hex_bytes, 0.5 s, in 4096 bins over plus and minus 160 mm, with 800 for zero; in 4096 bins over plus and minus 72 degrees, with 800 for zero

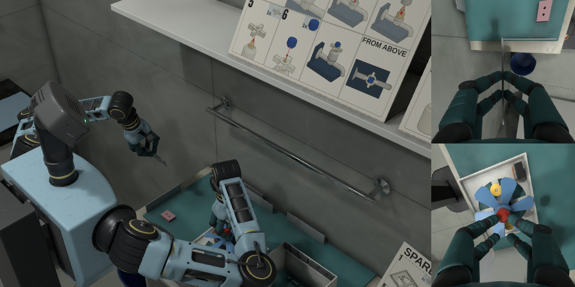R -17 1151 1108, -1 100 2, 89 0 45, 12, tips 18 -14 131, 19 15 131, -19 14 131, -19 -14 131. L -272 1084 1420, 24 94 23, -69 33 -64, 0, tips 19 6 131, 19 -7 130, -19 -7 131, -19 7 131. Camera 1264, -3 60 80, 100 5 0

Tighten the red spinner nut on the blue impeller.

7FC80A8238027FC7E4E2F800800800800800800800800800800800800800800800800800800FFF800800800800800800800800800800800800
